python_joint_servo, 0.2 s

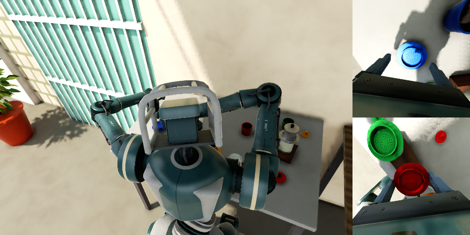R joints 114 5 -98 115 -78 69 51, 292 82 151, 9 15 -98, 85 -53 0, 88. L joints 104 57 -118 91 -82 74 -1, 490 347 47, 0 0 -100, -53 -85 0, 103. Torso joints 325. Base. Camera -374 -168 964, 68 30 -67, 30 -95 -13
right.servo_j([1.991, 0.081, -1.707, 2.004, -1.360, 1.201, 0.883])
right.gripper.move(0.088)
left.servo_j([1.814, 0.991, -2.058, 1.581, -1.435, 1.288, -0.024])
left.gripper.move(0.103)
torso.move(0.325)
base.move(0.000, 0.000, 0.000)

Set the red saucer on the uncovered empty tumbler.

right.servo_j([1.979, 0.077, -1.724, 2.005, -1.380, 1.188, 0.889])
right.gripper.move(0.080)
left.servo_j([1.788, 0.984, -2.062, 1.575, -1.445, 1.262, -0.021])
